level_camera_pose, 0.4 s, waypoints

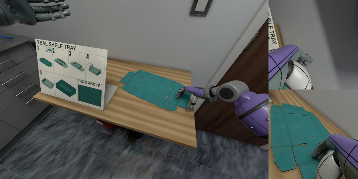R 263 458 348, -20 98 -2, -32 -5 94, 71, tips 13 3 124, 21 88 126, 4 90 125, -12 88 122. L -182 21 334, 88 -12 45, 39 -35 -85, 96, tips 15 12 123, 21 -106 124, 4 -106 125, -13 -107 122. Base. Head 0 46. Camera 476, 0 72 69, 100 0 0
R566615337480598498468495594071t500500500i500500500m500500500r500500500 L454505333588488545539465415096t500500500i500500500m500500500r500500500 B500500500 E500500

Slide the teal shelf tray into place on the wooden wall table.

R566615336480598496467497594066t502502500m500494500r500499500 L454505334
